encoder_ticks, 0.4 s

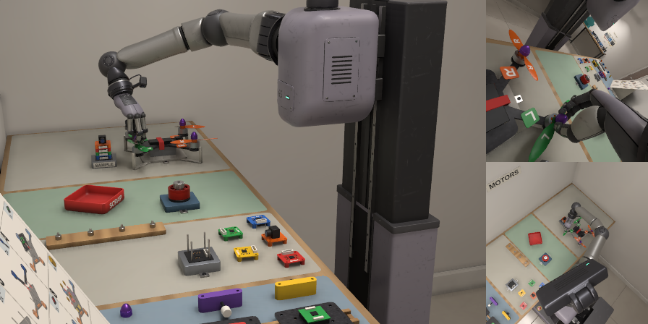R joints 100 83 60 72 -51 -90 -124, 360 -433 78, 0 -1 -100, -29 96 -1, 12, tips 12 27 104, 20 52 105, 5 51 105, -8 34 53. Torso joints 799. Base. Camera 571 1147 523, -28 -91 -31, -95 30 -1
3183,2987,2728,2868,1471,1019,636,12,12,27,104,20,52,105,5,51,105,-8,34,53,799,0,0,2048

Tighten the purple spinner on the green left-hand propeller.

3144,3249,2822,3144,1378,1427,1294,0,14,37,101,19,48,104,5,47,104,-8,34,51,799,0,0,2048
